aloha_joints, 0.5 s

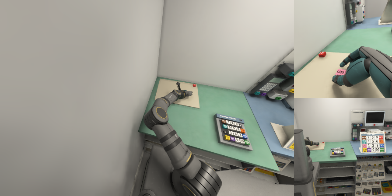R joints -56 74 -63 89 -7 16 153, 662 1 31, 82 0 -57, 1 -100 1, 16, tips 13 19 105, 13 59 106, 5 36 62. Torso joints 471. Base. Camera 14 179 638, 62 16 -77, 26 -97 0
[-0.982, 1.288, -1.107, 1.550, -0.125, 0.282, 2.678, 0.20, 0.013, 0.019, 0.105, 0.013, 0.059, 0.106, 0.005, 0.036, 0.062, 0.471, 0.000, 0.000, 0.000]

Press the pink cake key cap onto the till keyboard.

[-0.791, 1.043, -0.903, 1.391, -0.145, 0.582, 2.252, 0.19, 0.013, 0.019, 0.105, 0.013, 0.059, 0.106, 0.005, 0.037, 0.062, 0.470, 0.000, 0.000, 0.000]
